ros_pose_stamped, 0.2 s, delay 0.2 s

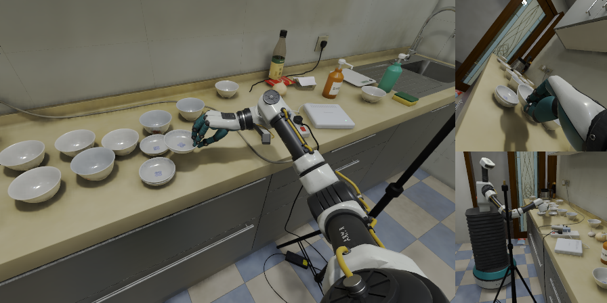R 557 -324 959, 33 58 -75, 33 67 66, 0, tips 17 38 124, 22 52 126, 3 49 124, -12 52 122, -28 49 110. Base. Head -38 37. Camera 105 -59 1383, 57 -49 -66, -61 -79 5
pose: {position: {x: 0.5573, y: -0.3244, z: 0.9591}, orientation: {x: 0.219, y: 0.909, z: 0.341, w: 0.100}}
gripper: {position: 0.0000}
thumb: {thumb_x: 0.0169, thumb_y: 0.0383, thumb_z: 0.1239}
index: {index_x: 0.0217, index_y: 0.0516, index_z: 0.1261}
middle: {middle_x: 0.0027, middle_y: 0.0492, middle_z: 0.1242}
ring: {ring_x: -0.0124, ring_y: 0.0521, ring_z: 0.1218}
little: {little_x: -0.0279, little_y: 0.0486, little_z: 0.1096}
base: {forward: 0.0000, left: 0.0000, turn_left: 0.000}
head: {pan: -0.661, tilt: 0.644}

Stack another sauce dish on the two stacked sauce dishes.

pose: {position: {x: 0.5603, y: -0.2535, z: 0.9755}, orientation: {x: 0.118, y: 0.917, z: 0.367, w: 0.104}}
thumb: {thumb_x: 0.0188, thumb_y: 0.0750, thumb_z: 0.1036}
index: {index_x: 0.0178, index_y: 0.0263, index_z: 0.1131}
middle: {middle_x: 0.0044, middle_y: 0.0421, middle_z: 0.1202}
ring: {ring_x: -0.0115, ring_y: 0.0465, ring_z: 0.1190}
little: {little_x: -0.0278, little_y: 0.0485, little_z: 0.1097}
